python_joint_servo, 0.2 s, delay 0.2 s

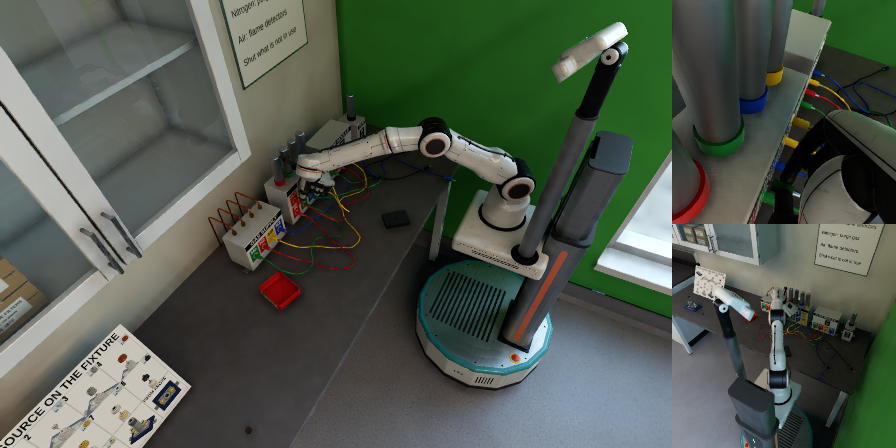R joints -30 50 58 -58 88 113, 772 271 942, 34 19 -92, 0 -98 -20, 0, tips 24 54 153, 26 81 155, 9 64 89, -14 61 79, -32 60 72. Torso joints 507. Base. Camera -7 1182 2049, 39 -55 -73, -86 -51 -7
arm.servo_j([-0.531, 0.879, 1.009, -1.020, 1.530, 1.976])
arm.gripper.move(0.000)
arm.move_thumb(0.024, 0.054, 0.153)
arm.move_index(0.026, 0.081, 0.155)
arm.move_middle(0.009, 0.064, 0.089)
arm.move_ring(-0.014, 0.061, 0.079)
arm.move_little(-0.032, 0.060, 0.072)
torso.move(0.507)
base.move(0.000, 0.000, 0.000)

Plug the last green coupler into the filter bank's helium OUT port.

arm.servo_j([-0.531, 0.873, 1.027, -1.011, 1.522, 1.981])
arm.gripper.move(0.002)
arm.move_thumb(0.024, 0.050, 0.153)
arm.move_index(0.025, 0.084, 0.155)
arm.move_middle(0.009, 0.064, 0.088)
arm.move_little(-0.031, 0.060, 0.072)
